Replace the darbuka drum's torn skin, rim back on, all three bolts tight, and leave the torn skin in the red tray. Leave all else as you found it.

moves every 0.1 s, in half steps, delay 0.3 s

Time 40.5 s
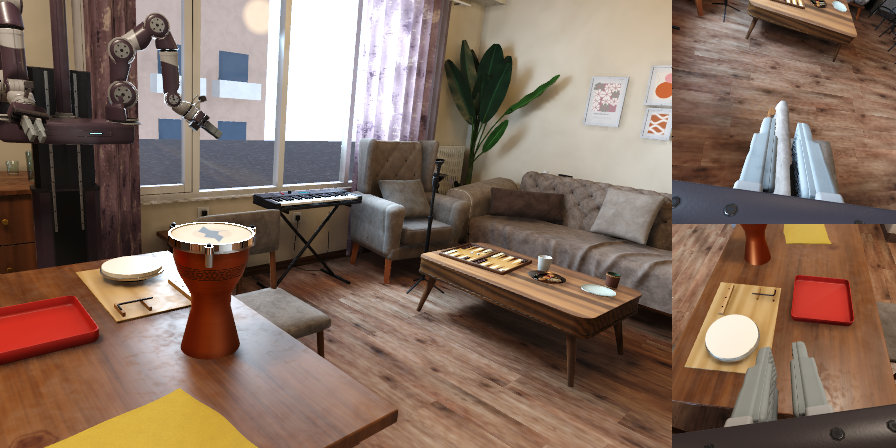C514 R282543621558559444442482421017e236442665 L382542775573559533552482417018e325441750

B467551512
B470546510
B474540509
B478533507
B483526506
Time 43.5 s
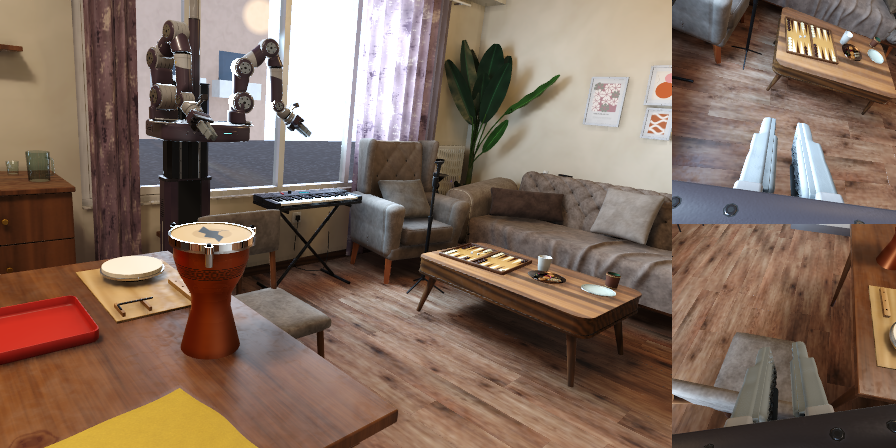C514 R385543738562559448447482417017e335442779 L473543899571559538558482420018e417441869

B500555501
B500551501
B500545500
B500540500
B500534500
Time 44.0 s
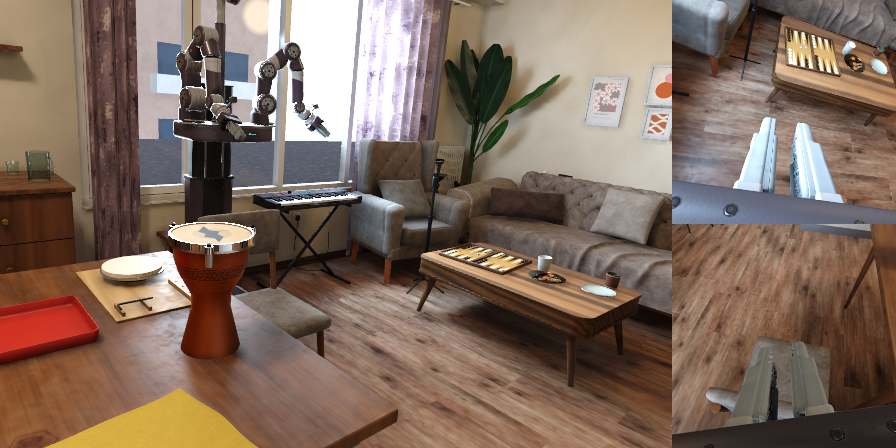C514 R408543758562559448447482417017e359442799 L496543920571559538558482420018e441441889

R496500498 B500528500
B500521500
B500515501
B500508501
B500503498
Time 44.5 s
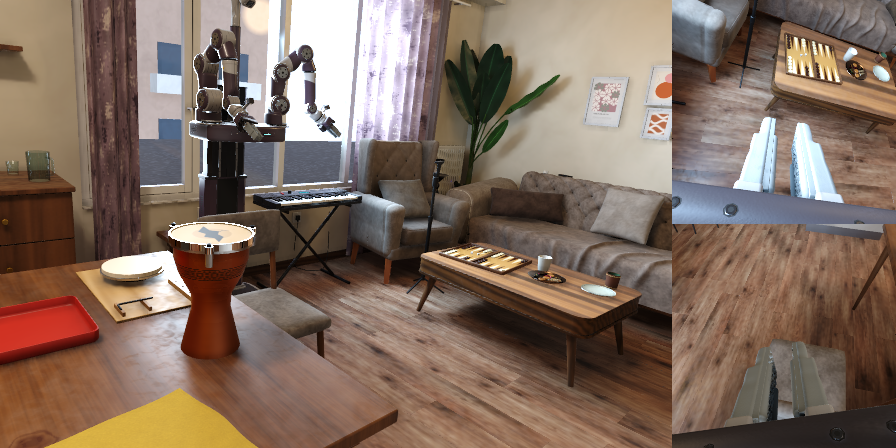C514 R421543770562559448447482417017e371442810 L509543931571559538558482420018e453441900

B500504493
B500508487
B500513480
B500517473
B500522466
